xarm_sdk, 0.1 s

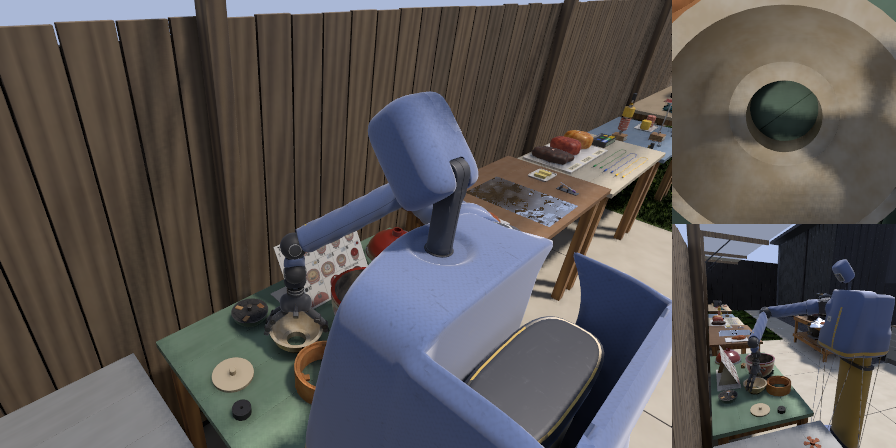R 696 -219 69, 0 0 -100, 65 76 0, 152, tips 0 -108 165, 15 105 168, -15 106 167. Base. Camera -228 479 1211, 62 -59 -51, -67 -74 3
arm.set_servo_cartesian([695.8, -218.9, 69.0, -179.9, 0.2, 139.2])
arm.set_gripper_position(850)
arm.move_thumb(0.0, -107.9, 165.5)
arm.move_index(15.2, 105.2, 167.7)
arm.move_middle(-15.2, 106.3, 167.1)
base.move(0.0, 0.0, 0.0)

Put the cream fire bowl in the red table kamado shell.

arm.set_servo_cartesian([694.9, -220.0, 63.8, -179.6, 0.1, 139.2])
arm.move_thumb(0.0, -89.2, 174.5)
arm.move_index(15.2, 90.1, 174.6)
arm.move_middle(-15.2, 90.9, 174.4)
